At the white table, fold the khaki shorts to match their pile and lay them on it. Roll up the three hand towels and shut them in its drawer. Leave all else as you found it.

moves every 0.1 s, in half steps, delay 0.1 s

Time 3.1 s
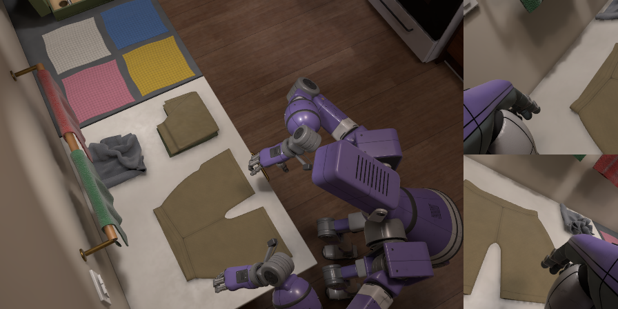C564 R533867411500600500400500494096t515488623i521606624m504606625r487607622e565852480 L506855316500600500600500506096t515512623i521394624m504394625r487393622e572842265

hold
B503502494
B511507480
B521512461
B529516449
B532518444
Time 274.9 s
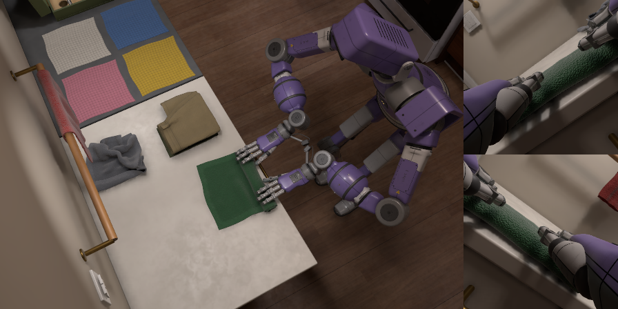C564 R527911443464592481419460458029t555604574i526643597m504653602r483645597e548864537 L544910408464591481581540542029t555396575i527357597m504347602r482355598e634865374

L500504500
hold
hold
R496500498 L496500498
R489500495 L492500496
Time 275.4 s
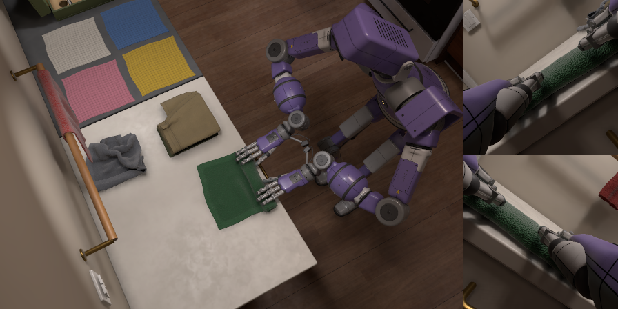C564 R527911443464592481419460458029t555604574i526643597m504653602r483645597e548864536 L544911408464591481581540542029t555396575i527357597m504347602r482355598e634865374

R486500493 L486500493
R482500491e492492491 L482500491
R481500489 L481500489
R478500488 L478500488
R478500488 L477500487
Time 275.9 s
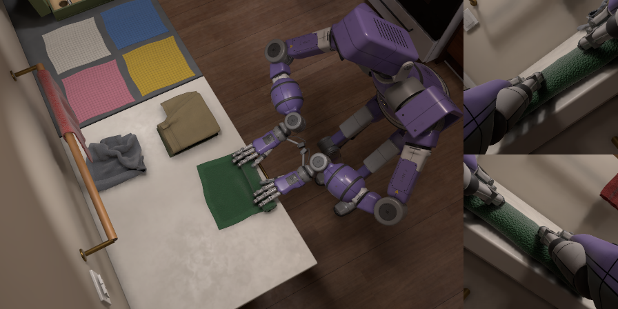C564 R523911441464592481419460458029t555604574i526643597m504653602r483645597e547863534 L539912406464592481581540542029t555396575i527357597m504347602r482355598e632865375

R477500487 L477500487
R477500487 L478500488
R478502488 L478500488e486492500
R479502490 L478500488e486492500
R478500488 L478502488e487494502
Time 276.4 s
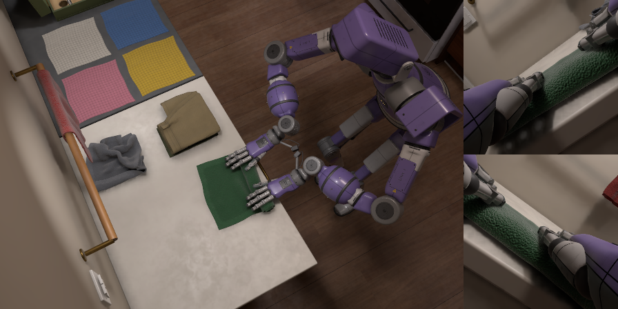C564 R516912438464592481419460458029t555604574i526643597m504653602r483645597e546863531 L533911403464591481581540542029t555396575i527357597m504347602r482355598e628863375

R478500488 L478502488
R478500488 L478500488
R479500490 L481500489
R484500491 L484500491
R491500494e494494492 L488500493
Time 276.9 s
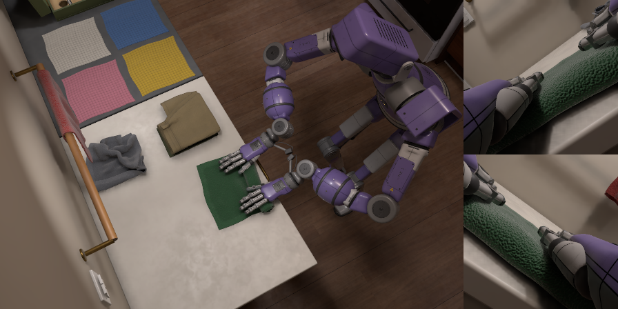C564 R511912435464592481419460458029t555604574i526643597m504653602r483645597e545862529 L527912400464592481581540543029t555396575i527357597m504347602r482355598e626863376

R492500496 L493500497
L496500498
hold
R500500500
hold
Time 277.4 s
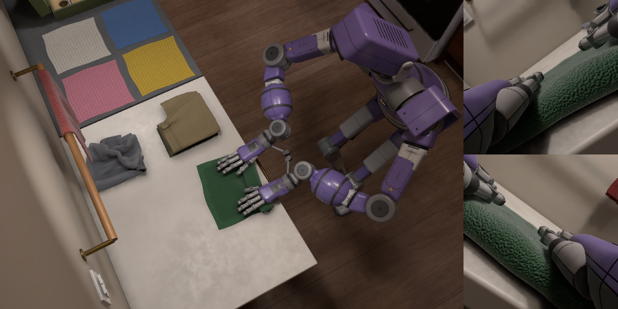C564 R509912434464592481419460458029t555604574i526643597m504653602r483645597e545861528 L526912399464591481581540542029t555396575i527357597m504347602r482355598e625863376

R501500502 L501500502
R507496503499500503500 L508496504499500503500
R513492506498500504500 L514492507498500504500
R522488512497500507500 L521490510496500505500
R527488515497500507500 L526490514497500507500
R532494519496500508500 L534494518496500508500e521506496
